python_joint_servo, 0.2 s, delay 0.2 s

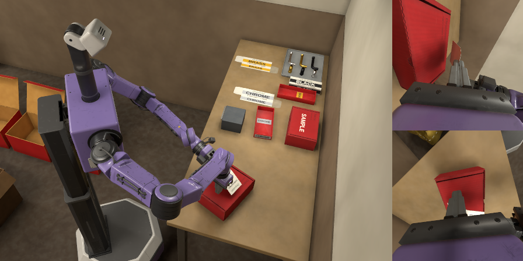R joints 106 63 57 106 -64 -84 33, 481 -310 150, 0 0 -100, -52 85 0, 0. L joints 45 6 107 82 -153 -28 -57, 523 -226 160, 49 -80 -34, 17 -29 94, 0. Torso joints 826. Base. Camera 117 -1070 1440, 21 64 -74, 96 -29 2
right.servo_j([1.855, 1.101, 0.999, 1.854, -1.116, -1.460, 0.583])
right.gripper.move(0.000)
left.servo_j([0.781, 0.097, 1.859, 1.432, -2.670, -0.489, -1.002])
left.gripper.move(0.000)
torso.move(0.826)
base.move(0.000, 0.000, 0.000)

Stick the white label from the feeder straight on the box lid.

right.servo_j([1.813, 0.987, 1.012, 1.701, -1.074, -1.423, 0.519])
left.servo_j([0.736, 0.078, 1.857, 1.371, -2.742, -0.427, -1.010])
